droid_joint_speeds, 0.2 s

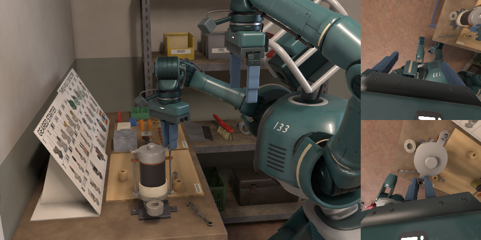R joints 112 24 -82 100 -67 103 -138, 391 -57 209, 0 0 -100, 61 -79 0, 17. L joints 170 37 -117 93 -27 114 -125, 263 188 417, 0 0 -100, 0 -100 0, 110. Torso joints 257. Base. Camera 502 987 625, -13 -94 -32, -99 14 -1

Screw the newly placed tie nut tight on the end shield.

[0.00, 0.00, 0.00, 0.00, 0.00, 0.00, 0.03, 0.84, 0.00, 0.00, 0.00, 0.00, 0.00, 0.00, 0.00, 0.00, 0.000, 0.000, 0.000, 0.00]
